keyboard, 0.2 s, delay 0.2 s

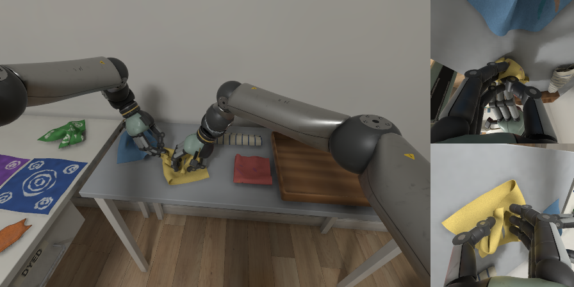R -103 518 484, -50 87 4, -86 -50 8, 24, tips 0 -21 145, 23 21 146, 0 20 147, -23 19 147. L -192 488 527, 45 87 -21, 54 -8 83, 0, tips 0 5 145, 23 1 144, 0 -11 150, -23 2 144. Base. Camera 551, 0 66 75, 100 0 0

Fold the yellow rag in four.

R> d2 f2 s1 x16 thumb 0 3 0 index 0 -2 0 middle 0 -3 0 ring 0 -3 0
